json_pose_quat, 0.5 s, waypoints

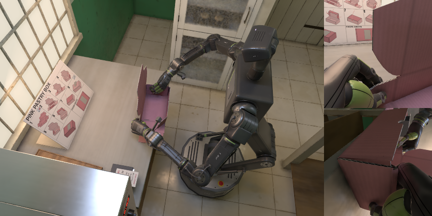R 528 -129 834, 76 8 -64, -11 99 -1, 21, tips 15 34 123, 20 72 125, 4 66 125, -12 69 122, -27 71 109. L 555 133 839, 16 -70 -69, -97 1 -23, 0, tips 16 -38 124, 21 -53 125, 4 -50 124, -12 -45 121, -28 -49 110. Base. Camera 322 848 2075, 8 -56 -83, -98 -21 4
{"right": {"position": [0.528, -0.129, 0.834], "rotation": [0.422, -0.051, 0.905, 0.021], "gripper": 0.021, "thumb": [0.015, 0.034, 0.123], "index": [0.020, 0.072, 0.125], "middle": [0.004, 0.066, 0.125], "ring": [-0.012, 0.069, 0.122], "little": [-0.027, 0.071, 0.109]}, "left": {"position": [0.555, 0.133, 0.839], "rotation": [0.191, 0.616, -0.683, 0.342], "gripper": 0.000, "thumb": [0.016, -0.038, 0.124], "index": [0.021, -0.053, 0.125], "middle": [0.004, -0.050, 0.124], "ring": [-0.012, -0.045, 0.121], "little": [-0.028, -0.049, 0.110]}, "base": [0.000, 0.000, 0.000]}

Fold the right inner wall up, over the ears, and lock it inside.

{"right": {"position": [0.530, -0.135, 0.840], "rotation": [0.422, -0.051, 0.905, 0.022], "gripper": 0.000, "thumb": [0.017, 0.050, 0.118], "index": [0.020, 0.062, 0.123], "middle": [0.005, 0.055, 0.122], "ring": [-0.013, 0.064, 0.122], "little": [-0.027, 0.066, 0.109]}, "left": {"position": [0.555, 0.132, 0.838], "thumb": [0.012, -0.050, 0.120], "index": [0.020, -0.042, 0.121], "middle": [0.004, -0.048, 0.123], "ring": [-0.011, -0.042, 0.119], "little": [-0.028, -0.049, 0.109]}}
